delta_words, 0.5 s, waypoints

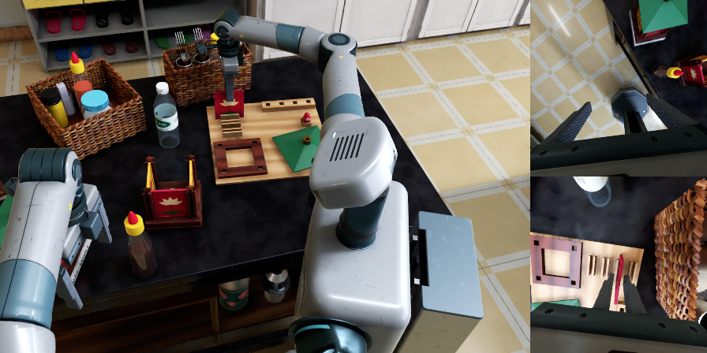R -75 1078 1319, 0 100 0, -16 0 99, 22. L -285 810 487, 0 100 0, 16 0 99, 128. Base. Camera 1188, 3 75 67, 100 -4 0

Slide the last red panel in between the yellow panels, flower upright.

R down 4 tipaway 0 close 22 L right 0 tipaway 0 B500500500
